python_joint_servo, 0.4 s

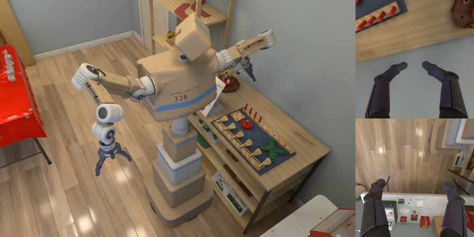R joints -7 132 1 103 -70 39 23, 288 -520 467, 0 0 -100, 0 100 0, 126, tips 0 -74 146, 0 74 147. L joints -28 107 -117 122 73 -30 51, -60 661 276, 14 51 -85, -96 28 0, 32, tips 0 24 145, 0 -24 146. Torso joints 688. Base. Camera 959 -619 1417, -59 37 -72, 52 86 2
right.servo_j([-0.124, 2.307, 0.015, 1.803, -1.228, 0.672, 0.407])
right.gripper.move(0.126)
right.move_thumb(0.000, -0.074, 0.146)
right.move_index(0.000, 0.074, 0.147)
left.servo_j([-0.489, 1.874, -2.035, 2.126, 1.268, -0.518, 0.882])
left.gripper.move(0.032)
left.move_thumb(0.000, 0.024, 0.145)
left.move_index(0.000, -0.024, 0.146)
torso.move(0.688)
base.move(0.000, 0.000, 0.000)

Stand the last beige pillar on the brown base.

right.servo_j([-0.125, 2.307, 0.015, 1.802, -1.228, 0.673, 0.406])
left.servo_j([-0.513, 2.100, -1.865, 2.027, 1.179, -0.260, 0.751])
left.move_thumb(0.000, 0.025, 0.145)
